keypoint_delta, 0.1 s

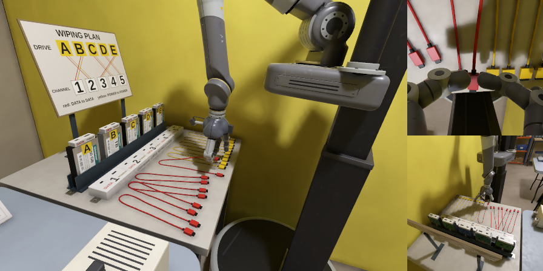R 67 389 707, 2 100 6, 35 -7 93, 7, tips 0 -18 158, 30 95 176, 0 13 160, -30 95 176. Base. Camera 454, 3 39 92, 100 -8 0

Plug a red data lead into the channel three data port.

R478497504501500509485501498t500511494i500500500m500483489r500500500 B500500500
